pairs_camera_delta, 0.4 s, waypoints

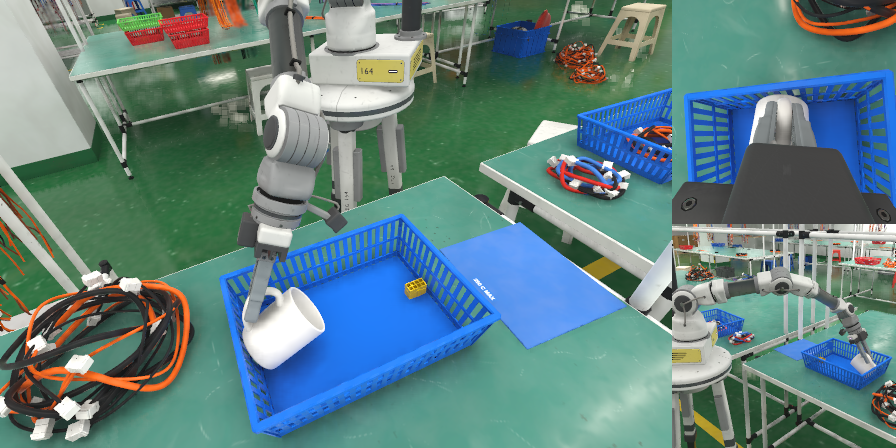R -118 118 494, -29 91 31, -21 -37 90, 14. Camera 510, -8 -77 -64

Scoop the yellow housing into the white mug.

position x=+69 y=-44 z=+28 rotation rx=-5.9 ry=-8.8 rz=+8.8 grip=-14
